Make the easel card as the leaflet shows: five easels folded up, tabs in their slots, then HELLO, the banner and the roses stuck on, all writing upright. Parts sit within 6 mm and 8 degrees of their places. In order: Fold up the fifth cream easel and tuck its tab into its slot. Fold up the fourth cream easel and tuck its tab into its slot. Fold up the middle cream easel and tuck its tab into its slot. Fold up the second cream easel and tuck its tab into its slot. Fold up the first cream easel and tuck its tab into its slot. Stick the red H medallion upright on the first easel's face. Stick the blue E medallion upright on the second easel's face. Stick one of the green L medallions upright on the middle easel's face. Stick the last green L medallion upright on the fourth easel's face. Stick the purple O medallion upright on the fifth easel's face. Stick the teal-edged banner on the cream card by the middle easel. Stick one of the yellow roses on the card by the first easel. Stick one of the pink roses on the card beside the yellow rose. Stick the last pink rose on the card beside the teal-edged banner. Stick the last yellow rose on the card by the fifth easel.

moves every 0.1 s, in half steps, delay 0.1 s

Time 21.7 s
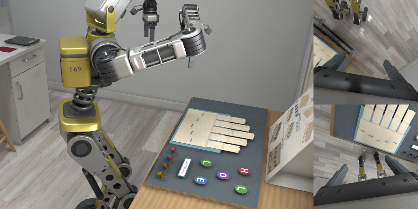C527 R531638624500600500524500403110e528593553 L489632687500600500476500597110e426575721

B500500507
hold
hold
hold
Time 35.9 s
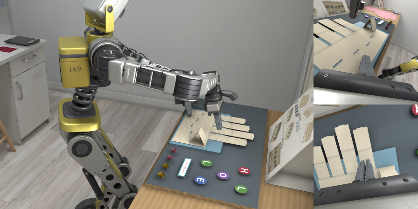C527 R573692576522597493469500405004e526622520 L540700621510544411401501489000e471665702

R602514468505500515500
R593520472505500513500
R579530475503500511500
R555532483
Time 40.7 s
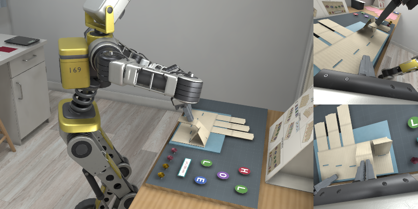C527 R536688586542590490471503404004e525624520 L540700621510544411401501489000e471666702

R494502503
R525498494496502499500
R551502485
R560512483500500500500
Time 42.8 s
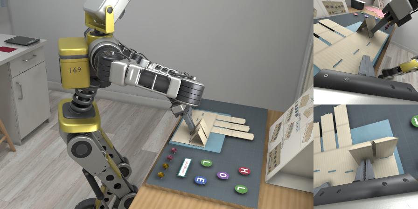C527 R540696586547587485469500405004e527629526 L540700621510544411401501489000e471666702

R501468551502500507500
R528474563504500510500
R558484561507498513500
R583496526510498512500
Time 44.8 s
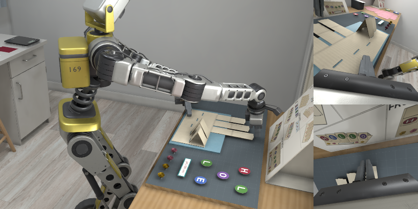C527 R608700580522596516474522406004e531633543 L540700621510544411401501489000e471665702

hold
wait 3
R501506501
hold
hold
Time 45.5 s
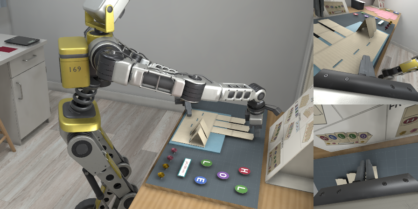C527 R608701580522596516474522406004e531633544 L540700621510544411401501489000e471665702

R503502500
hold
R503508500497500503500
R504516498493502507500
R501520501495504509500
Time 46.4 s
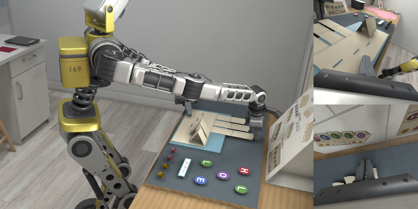C527 R608704580518597513471518406004e532635551 L540700621510544411401501489000e471665702

R494478503
R492462503
R482450508
R469442512501498501500
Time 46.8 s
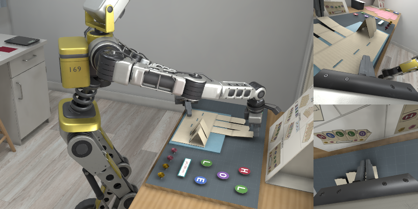C527 R607699580519597513471518406004e532632545 L540700621510544411401501489000e471665702

R455442518506498503500
R444460516514498502500
R441490510524496501500
R445528500531496502500
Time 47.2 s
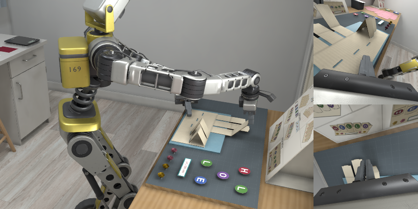C527 R599686583520596517472523407004e530626532 L540700621510544411401501489000e471665702

R453562494537496502500
R462578494535496501500
R472574495531498499500
R483552500523500499500
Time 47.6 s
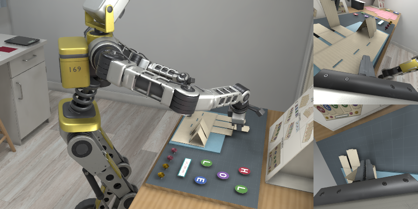C527 R588696582519589541475545414004e522634516 L540700621510544411401501489000e471666702

R492528506
R496512507
R496504507
R496492504
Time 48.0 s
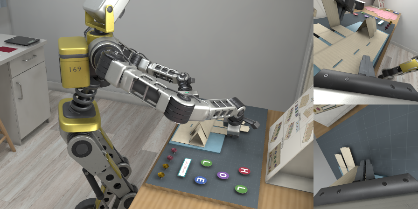C527 R585703583520585549475553419004e519638514 L540700621510544411401501489000e471665702

R496476504
R490460504
R482448508
R468440511494500500500
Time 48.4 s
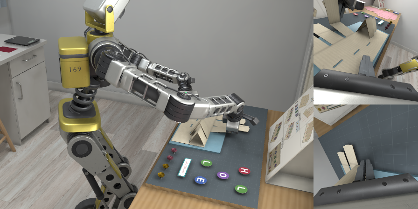C527 R584698584520585549475553419004e518636512 L540700621510544411401501489000e471665702

R452434515486500498500e495454479
R434440523474500495500e501456490
R423454529467502491500e510462507
R415474538466504490500
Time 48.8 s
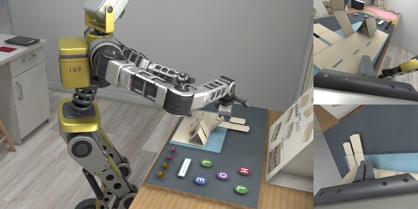C527 R572683588523590537476542413004e518626509 L540700621510544411401501489000e471665702

R409494540464506488500
R409512540464506488500
R410524539466508487500
R413528536467510485500
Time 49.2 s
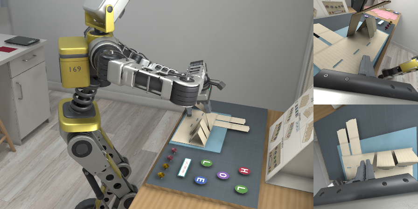C527 R554681595532594515476523406004e523624517 L540700621510544411401501489000e471665702

R417526535468510484500
R433520530473510482500
R451512522478508485500
R483504509487504490500
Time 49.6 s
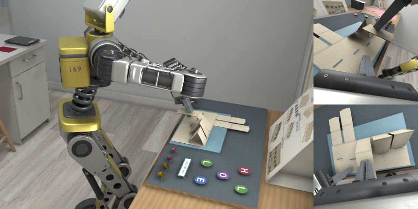C527 R536687603545589489470503405004e532627543 L540700621510544411401501489000e471665702

R521498495
R552502483
R567510479500500500500
R558522483
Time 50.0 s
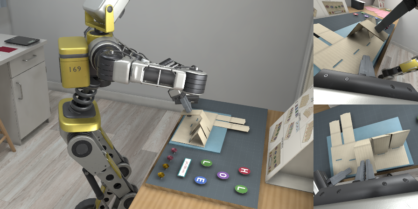C527 R541687602547587485469500405004e532626540 L540700621510544411401501489000e471665702

R525532494
R500534500
R490528504
R490520504
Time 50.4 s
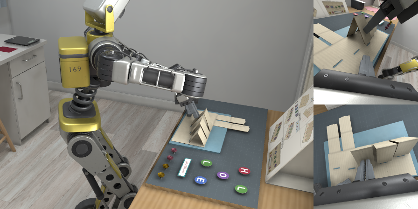C527 R545693600548587485469500405004e531629540 L540700621510544411401501489000e471665702

R493516504
R494514503
R494512503
R496510502
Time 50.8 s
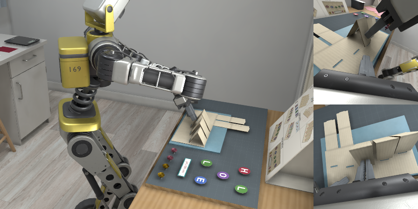C527 R543695601548586485469500405004e531630541 L540700621510544411401501489000e471665702

R500510500
R503508500
hold
hold
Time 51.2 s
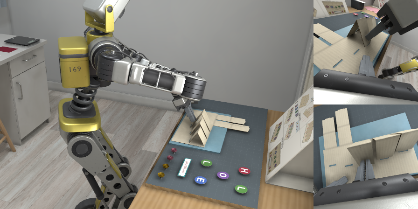C527 R543696601548586485469501405004e531631541 L540700621510544411401501489000e471665702

R496496502 L494524503
R492486509 L494514506
R499472533502500504500 L497496511507504504500
R516468556503500508500 L502480521506508503500
R547476561505500513500 L514478546503514500500
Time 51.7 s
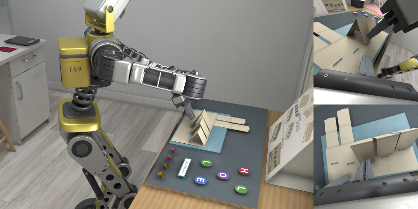C527 R542692606546588485469501405004e532629546 L539700622508546412400500491000e472663704

R575488546507498513500 L522494570500522500500
R595500513513498512500 L524508573500524500500
R603508482514496511500 L521514562500520500500
R604510466516496510500 L511524535500512500500
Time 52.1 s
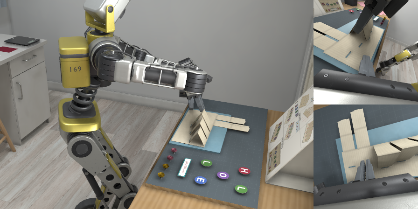C527 R559690612538592492469504405004e532628545 L544699636495547412400500506000e479659700

R605512465516496510500 L503530511
R605510465516496510500 L500526500
R605510465516496510500 L497530503
R607512466516496510500 L496532502
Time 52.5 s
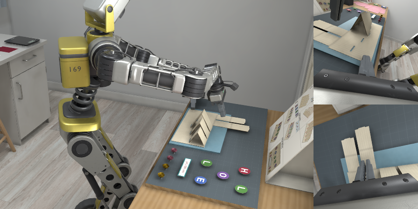C527 R581692605531595504472513405004e531629540 L545701639492545411400501510000e481659697

R604514466516496510500
R591520471513498507500
R577526477509498505500
R553530485504498504500
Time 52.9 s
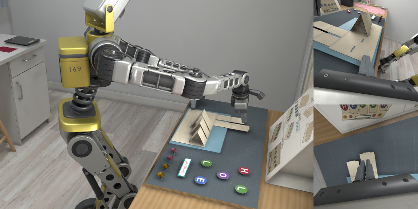C527 R600694598525596514472520406004e532631545 L546701639492544410400502510000e481659697

R531528494
R514522497
hold
R503504500
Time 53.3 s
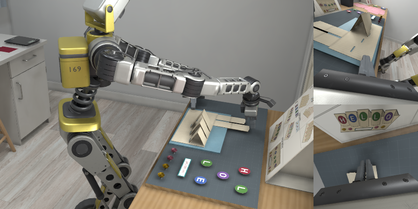C527 R607700596523596516473522406004e532634555 L546701639492543410400502510000e481659697

R503502500500500500500
hold
hold
R504510504
R506520506
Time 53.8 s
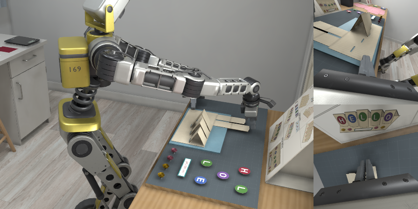C527 R608700596523596516473522406004e532635556 L546701639492543410400502510000e481659697

R504524507
R503518506
R499508504
R492502506
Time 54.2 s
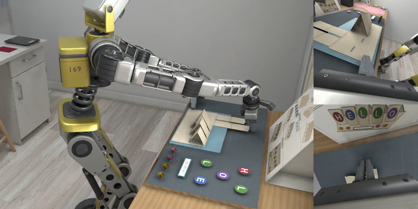C527 R608703597523596516473522406004e531636559 L546701639492543410400502510000e481659697

R492492503
R494480500
R492464503
R485452507
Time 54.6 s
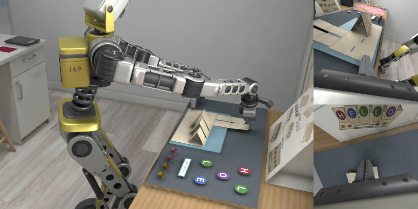C527 R606699597524596516473522406004e532634553 L546701639492543410400502510000e481659697

R472448512501500501500
R459452519503500503500 L493532504
R452470513509498505500
R449496504512498508500
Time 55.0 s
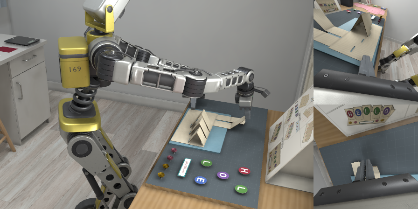C527 R598688600523596519473525407004e532629542 L545701639492543410400502510000e481659697

R455534495513498510500
R462566494514498511500
R472574495514500511500
R477570495510500510500
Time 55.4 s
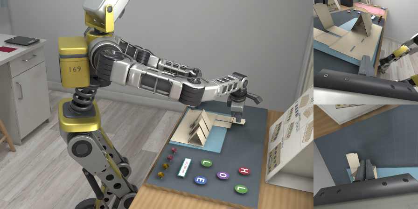C527 R590696599517595527472531409004e530633535 L545701639492543410400502510000e481659697

R487542499507500504500
R494520503
R499506507501500501500
R497502509
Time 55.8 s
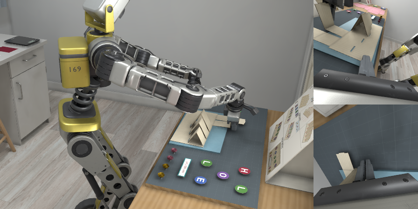C527 R587703599514594532471535411004e528638533 L545701639492543410400502510000e481659697

R496492504
R496480502
R492468503
R485456507
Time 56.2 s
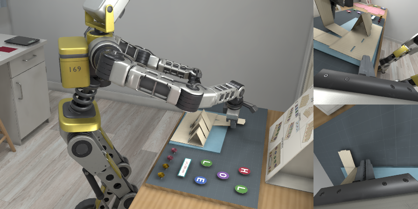C527 R586700599514594532471534411004e528637532 L545701639492543410400502510000e481659697

R473446511494500497500
R459440514487500493500
R444446521481500491500
R434456529477502486500
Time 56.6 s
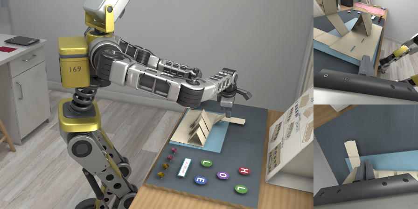C527 R579688602518595526472530409004e528631529 L545701639492543410400502510000e481659697

R426476534476502485500
R422496536476504485500
R420514535476506485500
R423524534476506485500
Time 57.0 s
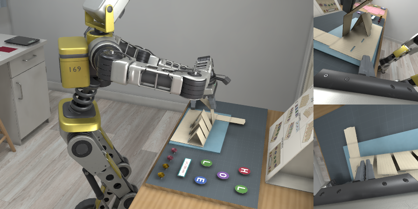C527 R562684609529595508472516405004e530626533 L545701639492543410400502510000e481659697

R427526533477506484500
R431522531477506481500
R443516525480506481500
R461510518485504483500
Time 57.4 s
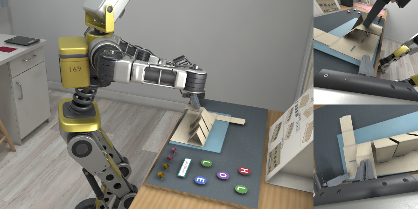C527 R545688617544589488469503405004e533628553 L545701639492543410400502510000e481659697

R492504506491502492500
R525498494
R549502486
R562510481500500500500
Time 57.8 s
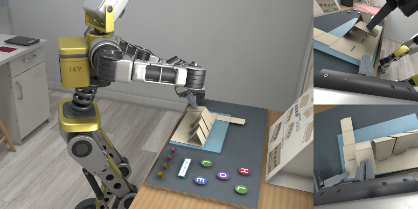C527 R546688616547587484468500405004e533628556 L545701639492543410400502510000e481659697

R545520488
R517526497
R497526503
R490524504
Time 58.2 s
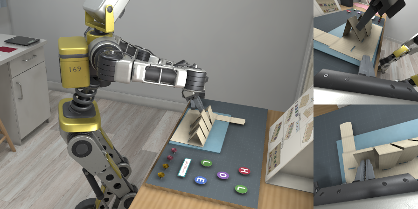C527 R553692614548587484468500405004e533628553 L545701639492543410400502510000e481659697

R490520504
R494516503
R496512502
R496512502
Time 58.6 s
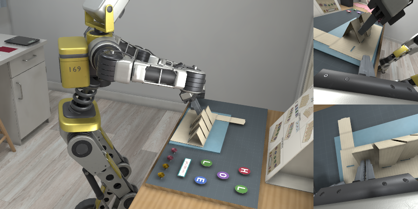C527 R551695615548586484468501405004e532630554 L545701639492543410400502510000e481659697

R497512503
R501512501
R503510500
hold
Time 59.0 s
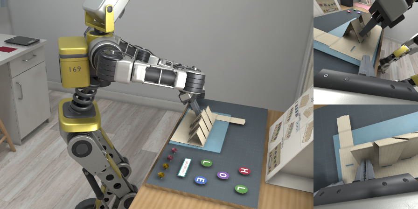C527 R550697615548586485468501405004e532631554 L545701639492544410400502510000e481659697

hold
hold
R497498500
R492488506
R494474530502500504500
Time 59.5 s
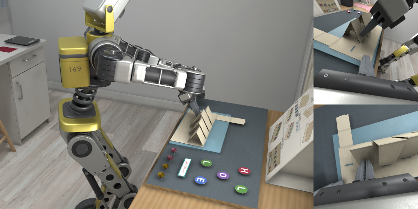C527 R549696615548586484468500405004e532631554 L545701639492543410400502510000e481659697

R503468552502500507500
R528474563504500510500
R557484559509498511500
R581496528514496511500
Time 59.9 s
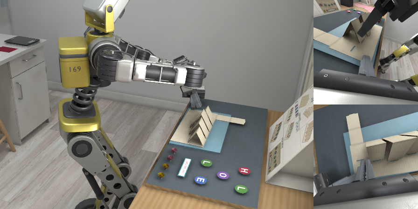C527 R554690627542590488468502405004e532628563 L545701639492543410400502510000e481659697

R595506491520494508500
R601512469523494508500 L496532502
R601512466523494508500
R602512468520494508500
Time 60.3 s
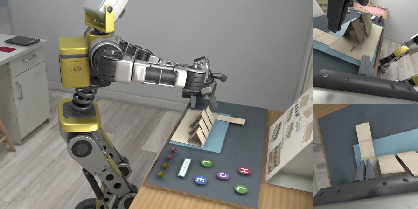C527 R572691624537593501471513405004e533629556 L545701639492543410400502510000e481659697

R600510468520494505500
R600510468521494507500
R598514469520494508500
R588522474517494505500
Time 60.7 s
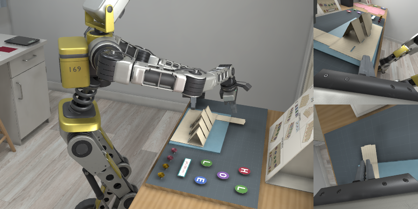C527 R596693616531593519475527407004e532632552 L545701639492543410400502510000e481659697

R572530480511496503500
R546532486506498500500
R522528494
R510516498500500500500
